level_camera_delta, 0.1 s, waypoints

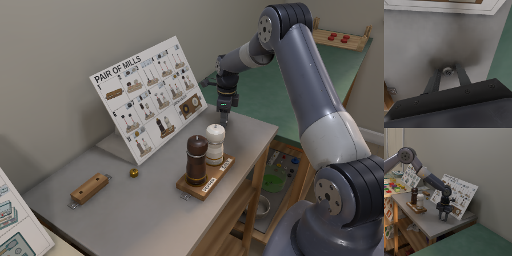R 121 634 934, 0 100 0, 23 0 97, 40. Base. Camera 648, 0 58 82, 100 -1 0

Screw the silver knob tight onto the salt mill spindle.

R500499500499500501460 B500500500
